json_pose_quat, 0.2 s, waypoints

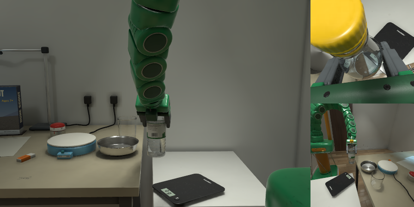R 519 398 134, 71 -12 -70, -18 -98 -1, 65. Camera -393 418 344, 99 -2 -16, -2 -100 0
{"arm": {"position": [0.519, 0.398, 0.134], "rotation": [0.031, 0.917, -0.083, 0.388], "gripper": 0.065}}

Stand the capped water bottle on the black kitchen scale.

{"arm": {"position": [0.524, 0.380, 0.134], "rotation": [0.044, 0.915, -0.102, 0.387], "gripper": 0.055}}
